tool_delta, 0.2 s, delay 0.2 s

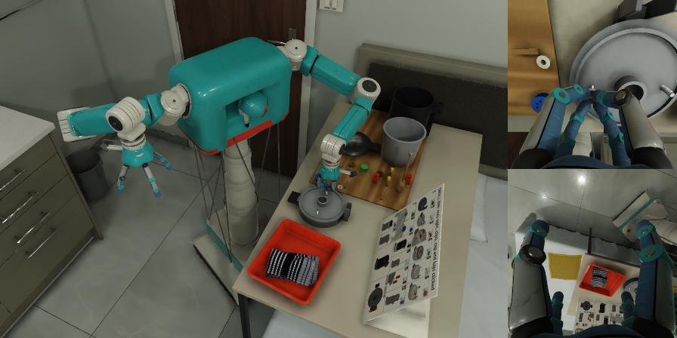R -326 789 788, 0 100 0, 81 0 59, 126, tips 0 -73 123, 72 0 123, 0 72 123, -72 0 123. L 246 1163 1086, 0 100 0, 34 0 -94, 8, tips 0 9 122, 12 0 122, 0 -13 122, -11 0 122. Base. Camera 1239, -2 70 72, 100 3 0

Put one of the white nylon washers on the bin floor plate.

R500500500i500500500r500500500 L500500507500500500492t500498499i495500498m500505498r506500497 B500500500
